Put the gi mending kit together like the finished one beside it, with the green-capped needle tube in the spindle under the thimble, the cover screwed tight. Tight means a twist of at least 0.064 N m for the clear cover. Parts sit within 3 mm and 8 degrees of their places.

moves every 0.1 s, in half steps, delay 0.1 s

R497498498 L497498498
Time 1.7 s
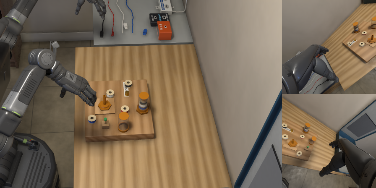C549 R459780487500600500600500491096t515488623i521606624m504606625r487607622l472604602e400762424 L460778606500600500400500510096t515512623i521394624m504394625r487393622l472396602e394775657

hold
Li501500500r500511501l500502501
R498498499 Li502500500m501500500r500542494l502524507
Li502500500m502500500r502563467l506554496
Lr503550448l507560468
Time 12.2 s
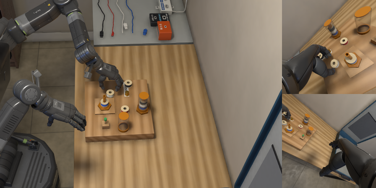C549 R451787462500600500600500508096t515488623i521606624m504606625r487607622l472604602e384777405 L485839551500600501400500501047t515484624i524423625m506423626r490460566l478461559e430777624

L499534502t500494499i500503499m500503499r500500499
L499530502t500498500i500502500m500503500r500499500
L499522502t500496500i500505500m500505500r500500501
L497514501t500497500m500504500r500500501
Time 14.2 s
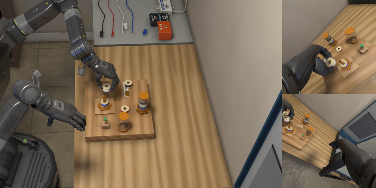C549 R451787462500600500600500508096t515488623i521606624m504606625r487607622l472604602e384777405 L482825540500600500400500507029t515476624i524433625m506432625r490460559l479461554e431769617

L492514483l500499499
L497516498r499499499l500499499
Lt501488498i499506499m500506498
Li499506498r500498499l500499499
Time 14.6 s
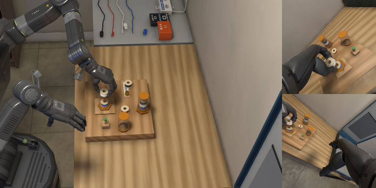C549 R451787461500600500600500508096t515488623i521606624m504606625r487607622l472604602e384777405 L479826533499600499400499510029t515476624i524432625m506432626r490459557l478459552e433769613

Lt501488497
L499500502501500498500m499507497
L499508502502500497500t501487497
L499516502504500498500
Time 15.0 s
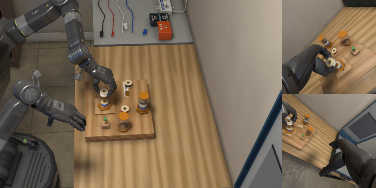C549 R451787461500600500600500508096t515488623i521606624m504606625r487607622l472604602e384777405 L479826533500600500400500510029t515476624i524433625m506432625r490457556l478458551e433769612

L499520502
L499522502501500498500e504506498
L498526503e505508496
L498528503e504510501
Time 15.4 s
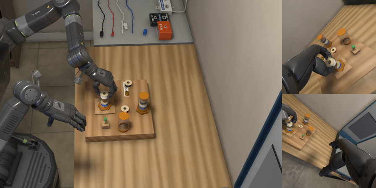C549 R451787461500600500600500508096t515488623i521606624m504606625r487607622l472604602e384778405 L480830533501600501400501510029t515476624i524433625m506433625r490457556l478458551e433771611

Re497496501 L498530503e507512497
L497532501t501490498i499504499m500504499
L499520502t500497500i500501500m500502500
L496514502t500501500i500499500m500499500
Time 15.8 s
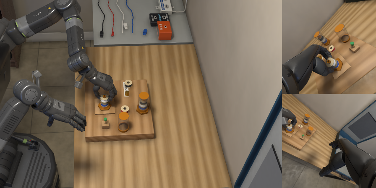C549 R451787461500600500600500508096t515488623i521606624m504606625r487607622l472604602e384777405 L480836533501600502400501510029t515476624i524433625m506432625r490457556l478458551e435773611

L499504502t500501500i500499500
Lt500502500i500498500m500498500
Lt500502500i500498500m500498500
Lt500505500i500494500m500494500r500501501l500501501
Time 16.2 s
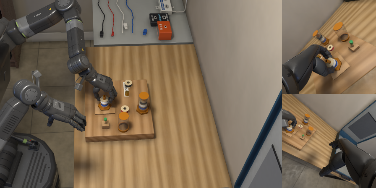C549 R451787461500600500600500508096t515488623i521606624m504606625r487607622l472604602e384777405 L480838533501600502400501510033t515478624i524431625m506431625r490457556l478458551e435774611

Lt500504500m500494500r500503503
Lt500502500i500496500r500502506l501502505
L498492503t500501500i500497500m500497500r500501504
L498476503t500502500i500497500r500500503l500501503
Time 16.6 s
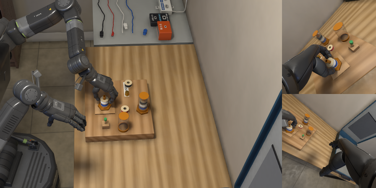C549 R451787461500600500600500508096t515488623i521606624m504606625r487607622l472604602e384777405 L480838533501600502400501510043t515482624i524425625m506424625r491460559l478460553e435774611

L499458504r500500502l500500502
L505448511t500501500
L517452526499500502500r500500502l500500502
L537470553r500500502e486500536
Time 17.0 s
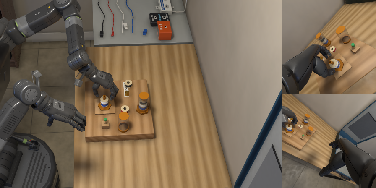C549 R451787461500600500600500508096t515488623i521606624m504606625r487607622l472604602e384777405 L480832534501600502400501510047t515484624i524422625m506423625r490460563l478461557e434771612

L554492577r500500502l500500502e485512548
L563508590r500500502e486524553
L564512588e487530552
L562518587l501500501e489532545
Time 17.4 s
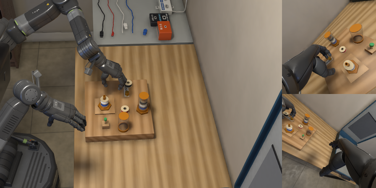C549 R451787462500600500600500508096t515488623i521606624m504606625r487607622l472604602e384777405 L490829547500600501400500510047t515484624i524422625m506423625r491460565l478461559e431773621

L558522582498500499500e490528537
L549530571
L538530554
L522530532500500500500
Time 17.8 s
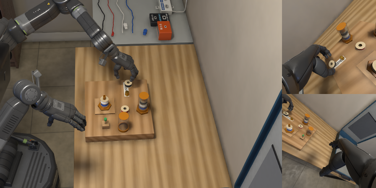C549 R451787462500600500600500508096t515488623i521606624m504606625r487607622l472604602e384777405 L501833562500600500401500510047t515484624i524422625m506423625r491460566l479461560e429779629

L508524513
hold
L497502501
hold
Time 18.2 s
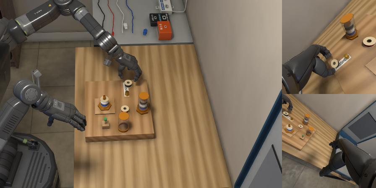C549 R451787462500600500600500508096t515488623i521606624m504606625r487607622l472604602e384777405 L506839568500600500401500510047t515484624i524422625m506423625r491460566l479461560e429783630

hold
hold
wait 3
L498512499
L499528497500498500500t500499500i500502500m501501500
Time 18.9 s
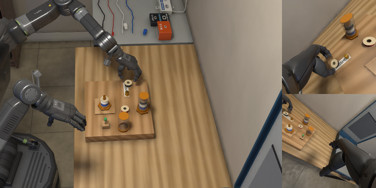C549 R451787462500600500600500508096t515488623i521606624m504606625r487607622l472604602e384777405 L505839568500600500401500510047t515484624i524422625m506423625r491460566l479461560e429783630

L498536499t500495499i499502500m500502499
L497532501t500498500m500502500
L497524501t500496500i500505500m500505500
L497516501t500497500
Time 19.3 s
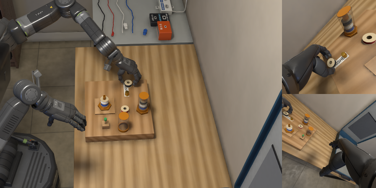C549 R451787462500600500600500508096t515488623i521606624m504606625r487607622l472604602e384777405 L505846567500600500400500509042t515481624i523424625m506425625r491460566l479461560e430785630

Lt500496500i500504500m500505500
L499500502t500496500i500504500m500505500
Li500504500m500505500
Lt500501500i500504500m501500500
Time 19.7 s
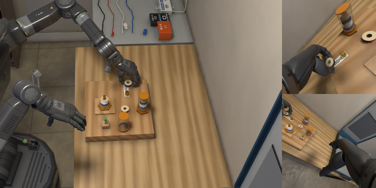C549 R451787462500600500600500508096t515488623i521606624m504606625r487607622l472604602e384777405 L505848567500600500400500509032t515477624i524430625m506430625r491460566l479461560e430787630

Li500504500m500499500
Li500502500
L497494501t501494499m500504499
L493478496500494500500t501491499m500505499r500500497l500500497e499484494
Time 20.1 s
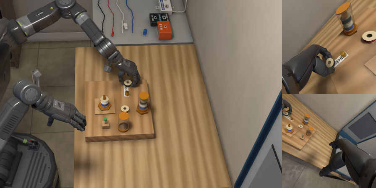C549 R451787462500600500600500508096t515488623i521606624m504606625r487607622l472604602e384777405 L505848567500600500400500509033t515479624i524433625m506430625r491460566l479461560e430787630

L487460487498490499500e499476490
L473440465498486499500t500492499i499503499r500500497e503462478
L456432444500482500500t500492498i499504498m500505498r500500497l501500498
L444430429502480501500t500490498i499505499m500506498l501499498
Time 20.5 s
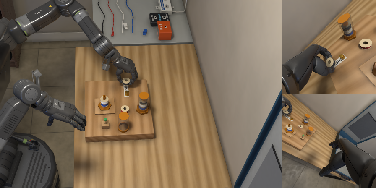C549 R451787462500600500600500508096t515488623i521606624m504606625r487607622l472604602e384777405 L503841564500600499400500503030t515477624i524432625m507431626r491460563l479461557e430782628

L438436420500480500500t501489498r499500497l500499498
L434442415500480500500t501487497i499506499m499507498r499500497l500500498e509450436
L433450417500480500500l500500498e508452431
L437462422500480500500t501487497r500499497l500499498e508460426
